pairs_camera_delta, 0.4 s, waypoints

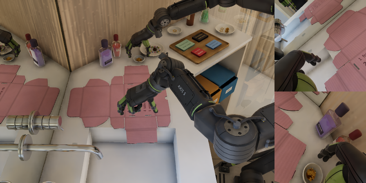R 8 -181 1409, 0 73 69, -100 -2 3, 73, tips 15 3 125, 24 91 126, 6 91 125, -10 40 66, -21 39 59. L 5 65 1015, 4 73 68, 100 0 -6, 96, tips 15 12 123, 24 -105 124, 6 -106 125, -10 -40 66, -21 -39 60. Base. Camera 1715, 0 -73 -68

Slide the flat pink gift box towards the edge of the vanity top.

R: position x=-8 y=+8 z=-34 rotation rx=-0.4 ry=-0.1 rz=+0.1 grip=+13 thumb thumb_x=+0 thumb_y=-8 thumb_z=+0 index index_x=+0 index_y=+8 index_z=+0 middle middle_x=+0 middle_y=+8 middle_z=+0 ring ring_x=+0 ring_y=-1 ring_z=+1 little little_x=+1 little_y=-1 little_z=-1 | L: position x=-4 y=+31 z=+26 rotation rx=+0.1 ry=+0.0 rz=+0.1 thumb thumb_x=+0 thumb_y=+0 thumb_z=+0 index index_x=-1 index_y=+0 index_z=+0 middle middle_x=+0 middle_y=+0 middle_z=+0 ring ring_x=+0 ring_y=-1 ring_z=+0 little little_x=+0 little_y=+0 little_z=+0 | base forward=+0 left=-1 turn_left=+0.0
